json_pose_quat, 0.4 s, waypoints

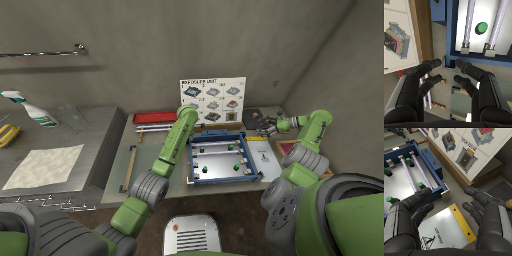R 565 -456 170, 38 66 -64, 86 -50 0, 62, tips 18 -39 146, 18 39 147, -18 39 147, -18 -39 147. L 573 -20 137, 30 0 -95, -95 0 -30, 25, tips 19 20 146, 18 -21 147, -18 -20 146, -18 20 146. Base. Camera 110 -9 770, 63 -5 -78, -8 -100 0
{"right": {"position": [0.565, -0.456, 0.170], "rotation": [0.211, -0.785, -0.452, -0.367], "gripper": 0.062, "thumb": [0.018, -0.039, 0.146], "index": [0.018, 0.039, 0.147], "middle": [-0.018, 0.039, 0.147], "ring": [-0.018, -0.039, 0.147]}, "left": {"position": [0.573, -0.020, 0.137], "rotation": [0.107, -0.700, 0.698, -0.110], "gripper": 0.025, "thumb": [0.019, 0.020, 0.146], "index": [0.018, -0.021, 0.147], "middle": [-0.018, -0.020, 0.146], "ring": [-0.018, 0.020, 0.146]}, "base": [0.000, 0.000, 0.000]}

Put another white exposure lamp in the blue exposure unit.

{"right": {"rotation": [0.211, -0.786, -0.452, -0.366], "thumb": [0.018, -0.038, 0.146], "index": [0.018, 0.039, 0.146]}, "left": {"position": [0.642, 0.105, 0.112], "rotation": [0.121, -0.696, 0.697, -0.120], "index": [0.018, -0.020, 0.146], "middle": [-0.018, -0.019, 0.146]}}
